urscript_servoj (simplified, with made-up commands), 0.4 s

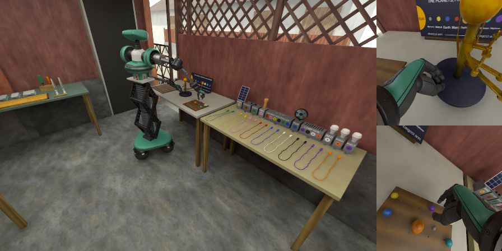R joints 24 89 -73 84 37 -10 71, 339 -598 868, -1 1 -100, 92 -40 -1, 17, tips 15 25 125, 15 69 126, 6 44 74, -10 40 66, -21 39 60. L joints 28 -8 -66 58 -18 -46 106, 453 -198 841, 13 -52 -85, -97 -26 0, 6, tips 15 -36 124, 24 -57 125, 7 -57 125, -10 -41 66, -22 -39 60. Torso joints 412. Base. Camera -1255 -1616 1659, 68 51 -53, 60 -80 -1
right: servoj([0.4190, 1.5546, -1.2827, 1.4609, 0.6393, -0.1743, 1.2474])
right: rq_move(211)
right: set_thumb([0.015, 0.025, 0.125])
right: set_index([0.015, 0.069, 0.126])
right: set_middle([0.006, 0.044, 0.074])
right: set_ring([-0.010, 0.040, 0.066])
right: set_little([-0.021, 0.039, 0.060])
left: servoj([0.4878, -0.1404, -1.1504, 1.0207, -0.3088, -0.8015, 1.8420])
left: rq_move(239)
left: set_thumb([0.015, -0.036, 0.124])
left: set_index([0.024, -0.057, 0.125])
left: set_middle([0.007, -0.057, 0.125])
left: set_ring([-0.010, -0.041, 0.066])
left: set_little([-0.022, -0.039, 0.060])
set_torso([0.412])
set_base([0.000, 0.000, 0.0000])

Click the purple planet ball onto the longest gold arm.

right: servoj([0.4438, 1.5174, -1.2899, 1.4035, 0.7925, -0.1639, 1.0733])
right: rq_move(212)
right: set_thumb([0.015, 0.025, 0.124])
right: set_index([0.015, 0.069, 0.125])
right: set_little([-0.021, 0.039, 0.059])
left: servoj([0.4912, -0.1554, -1.1506, 0.9695, -0.3088, -0.7775, 1.8515])
left: rq_move(218)
left: set_thumb([0.015, -0.036, 0.125])
left: set_index([0.024, -0.057, 0.126])
left: set_middle([0.007, -0.073, 0.132])
left: set_little([-0.021, -0.039, 0.060])
set_base([0.000, 0.000, 0.0001])
